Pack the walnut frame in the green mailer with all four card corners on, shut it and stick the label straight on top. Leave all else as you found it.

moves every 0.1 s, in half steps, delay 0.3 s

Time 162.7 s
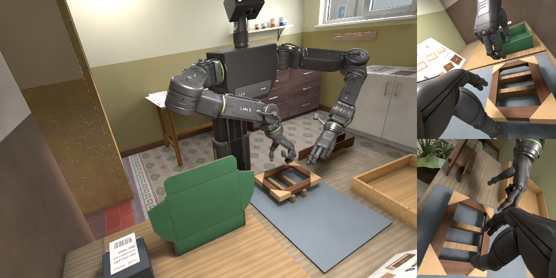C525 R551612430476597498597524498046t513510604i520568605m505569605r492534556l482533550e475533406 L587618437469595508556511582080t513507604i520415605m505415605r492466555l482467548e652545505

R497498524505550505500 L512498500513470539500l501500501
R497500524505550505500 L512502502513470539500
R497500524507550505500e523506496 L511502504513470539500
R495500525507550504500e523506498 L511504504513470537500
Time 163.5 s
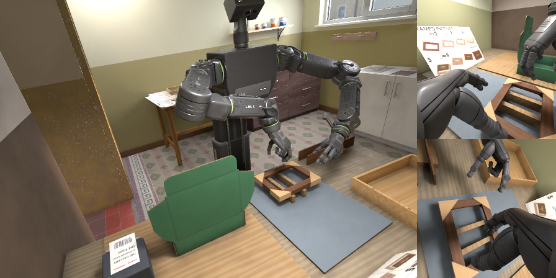C525 R550612438475595518580531449046t513510604i520568605m505569605r492534556l482533550e480538405 L590617436431572504520513597080t513507604i520414605m505415605r492466555l482467550e652559517

R495528524508548502500e543494498 L511508506511466535500e476554550
R495550524508546502500e543512500 L511510506512464533500e473554554
R496566522506542501500e536534505 L511510504510462531500e471550551
R495570517504534501500e525548507 L509510504511460529500e472544549
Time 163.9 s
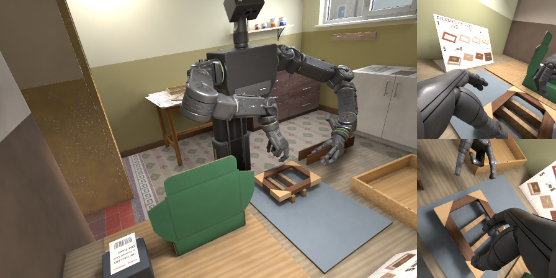C525 R550613442480594528562534430046t513510604i520568605m505569605r492534556l482533550e485539405 L591618436417556495500508600080t513507604i520414605m505415605r492466555l482467550e651565524

R496558511502524500500 L508508502509458526500e473540546
R496538507502514500500 L508506500509456524500e473534542
R497518504 L507504497508456522500
L507502495507454518500
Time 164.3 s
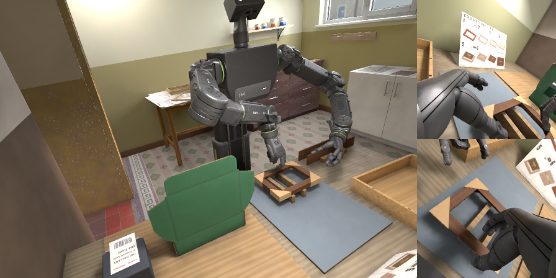C525 R550623446487593535545537419046t513510604i520568605m505569605r492534556l482533550e491542406 L593619436411542480478500598080t513507604i520414605m505415605r492466555l482467550e646573533

L505502493505452513500
L504500489504450509500
L503500486503450507500
L503498484502450502500
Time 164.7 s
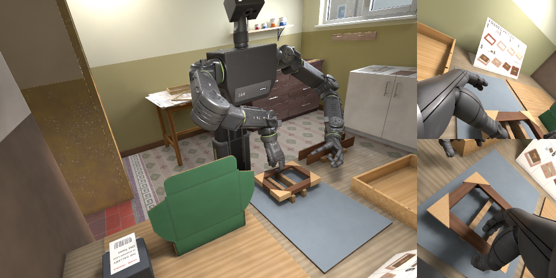C525 R550627446488592536541538417046t513510604i520568605m505569605r492534556l482533550e492546406 L595620435414533460455492589080t513507604i520414605m505415605r492466555l482467550e643578539

L501498484502450500500e484522487
L500494480501450496500
L500494478499450494500
L499492475498450491500
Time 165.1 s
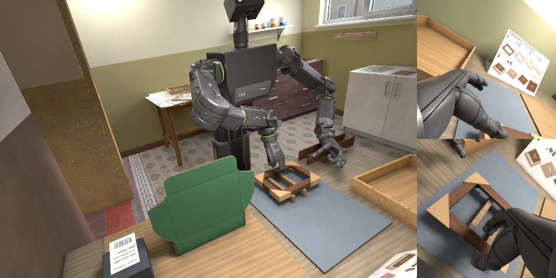C525 R550627446488592536541538417046t513510604i520568605m505569605r492534556l482533550e491546406 L597620432428531438433488573080t513507604i520414605m505415605r492466555l482467550e640580541

L499492475498452489500e446558475
L497490475496454487500
L496492477497458485500
L498492479498466487500
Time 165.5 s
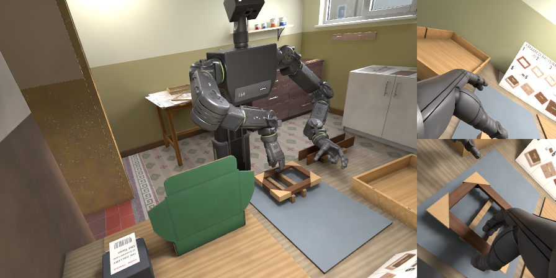C525 R550627446488592536541538417046t513510604i520568605m505569605r492534556l482533550e491546406 L598619427448532421415491552080t513507604i520414605m505415605r492466555l482467550e636586538

L499494485498474491500
L500496492
hold
L500498500500498498500
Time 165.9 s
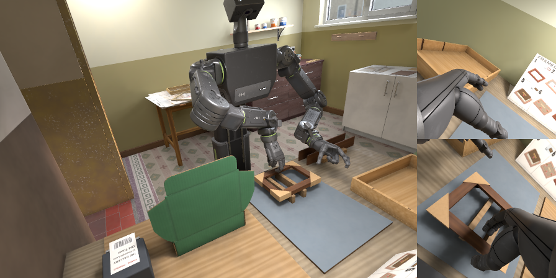C525 R550627446488592536541538417046t513510604i520568605m505569605r492534556l482533550e491546406 L598618423470534411405498532080t513507604i520414605m505415605r492466555l482467550e627594533

L498498502
hold
hold
hold
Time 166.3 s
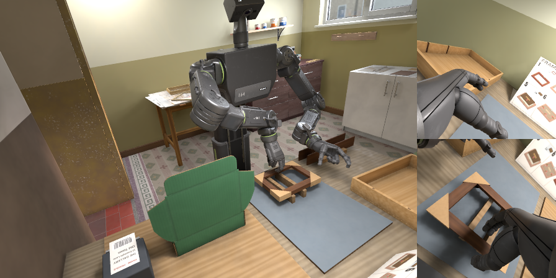C525 R550627446488592536541538417046t513510604i520568605m505569605r492534556l482533550e491546406 L598618422474534410404500527080t513507604i520414605m505415605r492466555l482467550e625596532

hold
hold
R500500500
hold
hold
R498500502
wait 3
Lt500501500i499499500m500499500r500500503l500500501
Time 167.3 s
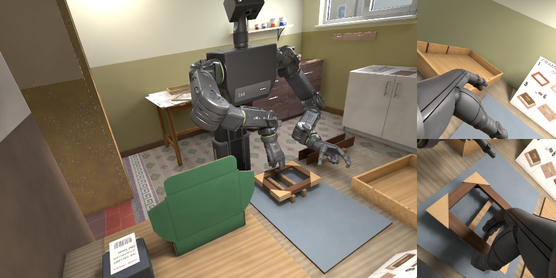C525 R550627446488592536541538417046t513510604i520568605m505569605r492534556l482533550e491546406 L598617422474535410404500527080t513507604i520414605m505415605r492466555l482467550e625597532

Lt500502499i498498499m499498500r499499521l501502512
Lt500503499i498497499m498497500r498478543l499492532
Lm498497500r496453542l495467539
Lr499446524l493445523
Ll493454505
Lm500499500r501486498l499478496
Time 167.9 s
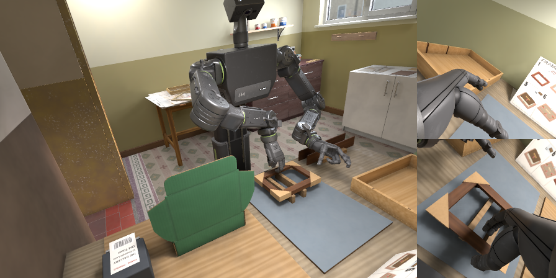C525 R550627446488592536541538417046t513510604i520568605m505569605r492534556l482533550e491547406 L598617422474535410404500527081t513509603i518414605m504413605r491465578l483469564e625597532

Lr500495499l500492496
hold
Ll500497498
hold
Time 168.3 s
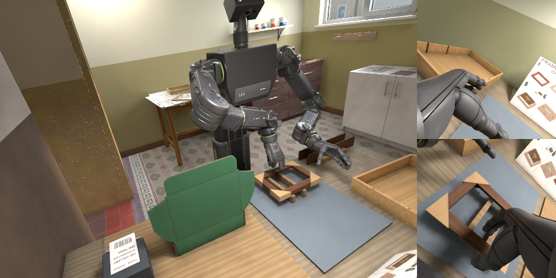C525 R550627446488592536541538417046t513510604i520568605m505569605r492534556l482533550e491546406 L598617422474535410404500527081t513510603i518412605m503411605r490413602l475416588e625597532

hold
hold
hold
hold
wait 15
